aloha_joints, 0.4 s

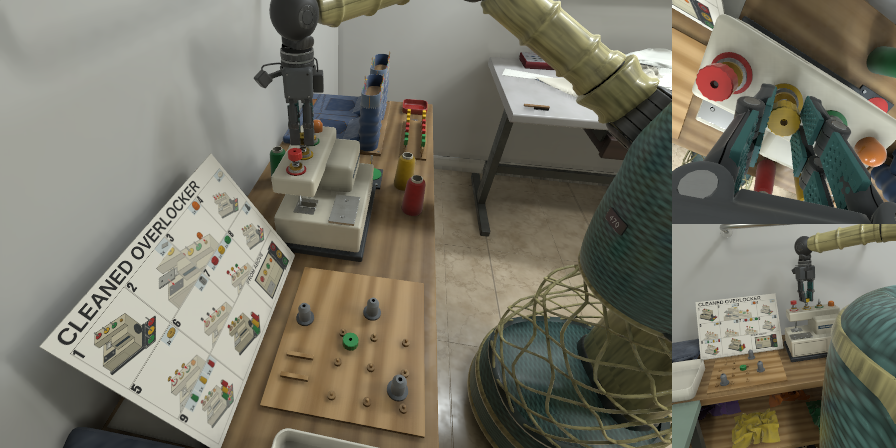R joints 125 26 58 77 -57 -84 35, 860 -132 247, 0 0 -100, 9 -100 0, 26. Torso joints 470. Base. Camera 750 582 617, 4 -75 -66, -100 -5 0
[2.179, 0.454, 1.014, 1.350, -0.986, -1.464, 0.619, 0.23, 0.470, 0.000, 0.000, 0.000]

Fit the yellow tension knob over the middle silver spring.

[2.246, 0.405, 0.878, 1.349, -0.880, -1.401, 1.424, 0.19, 0.471, 0.000, 0.000, 0.000]
